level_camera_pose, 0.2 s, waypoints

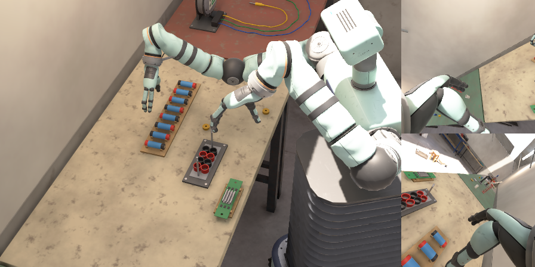R -210 1227 1362, -3 100 0, -28 -1 -96, 81, tips 13 -10 103, 18 89 104, 3 90 105. L 40 907 918, 0 100 0, 99 0 15, 81, tips 13 10 103, 18 -89 104, 3 -90 105. Base. Camera 1422, -3 71 70, 100 5 0
R447807591497600500472499404081t500500500i500500500m500500500 L510727479500600500599500515081t500500500i500500500m500500500 B500500500

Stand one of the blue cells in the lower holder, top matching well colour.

R448807591499600500471500404081
